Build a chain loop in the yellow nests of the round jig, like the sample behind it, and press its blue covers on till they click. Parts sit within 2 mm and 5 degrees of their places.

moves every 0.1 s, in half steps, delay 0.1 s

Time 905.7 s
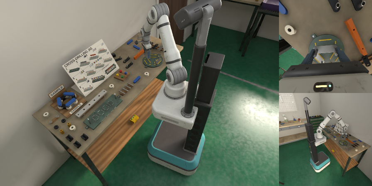C548 R495762595500600500462500592072e520637535

R500544500499498502500
R500558500
R500556500
R501544498
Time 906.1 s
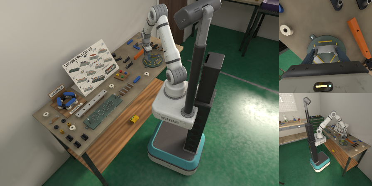C548 R495771595499600499461500592072e518642541

R500530500
R500518500
R500512500
hold
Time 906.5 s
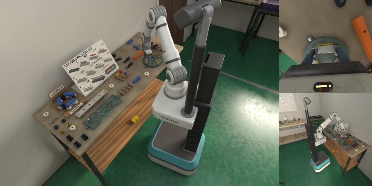C548 R495777595499600500461500592072e517644543

hold
R500500500500500500500
hold
hold
R500502500500500500510
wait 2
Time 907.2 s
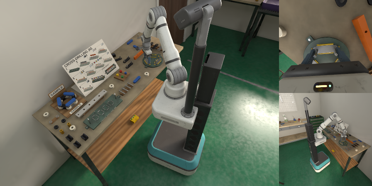C548 R495777595499600499461500592076e517645544

R500500500
hold
hold
hold
